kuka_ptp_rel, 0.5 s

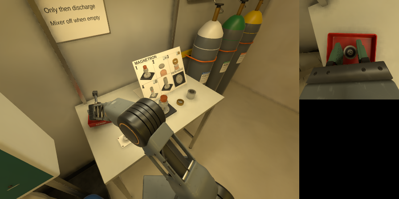R joints -52 44 84 -58 19 -107, 504 480 60, 61 34 -71, 48 -87 0, 36. Torso joints 486. Base. Head 1 44. Camera 22 168 637, 71 1 -70, 1 -100 0

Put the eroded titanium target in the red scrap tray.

PTP_REL {A1 -0.01, A2 3.13, A3 0.26, A4 -11.26, A5 -1.32, A6 11.46}
GRIP(29.1)
